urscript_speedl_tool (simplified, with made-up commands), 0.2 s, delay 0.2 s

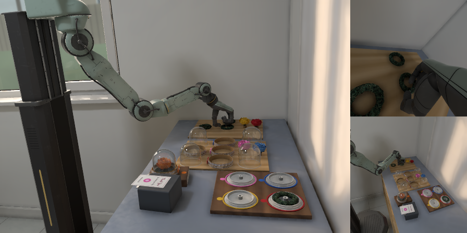R 225 528 1616, 0 100 0, 93 0 37, 13, tips 22 33 128, 23 79 131, 8 52 89, -13 49 79. Base. Camera 550, -2 27 96, 100 8 0

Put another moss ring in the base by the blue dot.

speedl(in_tool([0.000, -0.001, 0.009, 0.00, 0.00, 0.00]), a=5)
rq_move(225)
set_thumb([0.000, 0.000, 0.000])
set_index([0.000, -0.006, -0.001])
set_middle([0.000, 0.000, 0.000])
set_ring([0.000, 0.000, 0.000])
set_base([0.000, 0.000, 0.00])
